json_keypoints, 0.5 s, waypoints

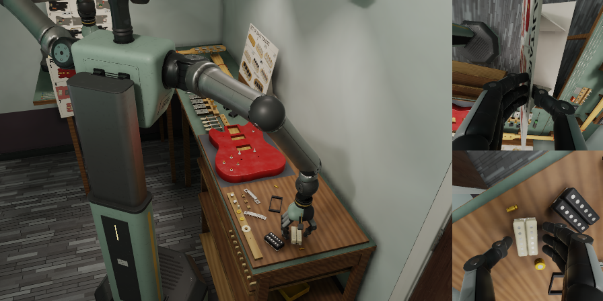R -13 -661 43, 0 3 -100, -20 98 3, 50, tips 0 -35 145, 23 33 147, 0 33 147, -23 33 147. L 433 413 402, 6 5 -100, 72 69 8, 0, tips 0 9 144, 23 -6 146, 0 -6 146, -23 -6 146. Base. Camera -1040 -700 1122, 77 24 -59, 31 -95 2
{"right": {"points": [-12.4, -663.9, 162.9, -6.1, -695.2, 42.0, -19.9, -626.6, 43.8], "thumb": [0.0, -35.0, 145.0], "index": [23.0, 32.7, 146.5], "middle": [0.0, 32.7, 146.5], "ring": [-23.0, 32.7, 146.5]}, "left": {"points": [426.7, 406.6, 521.5, 440.5, 419.8, 402.6, 426.2, 405.9, 401.0], "thumb": [0.0, 9.1, 143.9], "index": [23.0, -6.1, 145.8], "middle": [0.0, -6.1, 145.6], "ring": [-23.0, -6.1, 145.7]}, "base": [0.0, 0.0, 0.000]}

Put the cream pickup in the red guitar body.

{"right": {"points": [-12.4, -664.0, 162.9, -7.4, -688.0, 42.2, -18.4, -633.7, 43.6], "thumb": [0.0, -27.4, 145.1], "index": [23.0, 24.7, 146.5], "middle": [0.0, 24.7, 146.5], "ring": [-23.0, 24.7, 146.5]}, "left": {"points": [426.4, 406.6, 522.3, 440.3, 419.8, 403.5, 426.0, 405.9, 401.9], "thumb": [0.0, -11.4, 133.5], "index": [23.0, 9.7, 137.0], "middle": [0.0, 7.9, 138.5], "ring": [-23.0, 8.1, 138.5]}, "base": [-0.1, 0.0, 0.000]}
